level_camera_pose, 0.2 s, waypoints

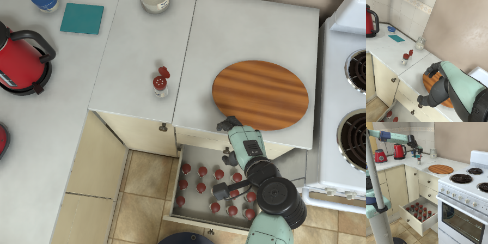R 104 718 159, -25 95 20, -8 -22 97, 61, tips 15 9 124, 24 85 125, 6 85 125, -10 40 66, -21 39 60. Camera 1819, 0 96 29, 100 0 0
R526680290475595520492478597061t500500500i500500500m500500500r500500500l500500500

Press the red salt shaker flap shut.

R524680296475594524510478597061m500499500l501500500
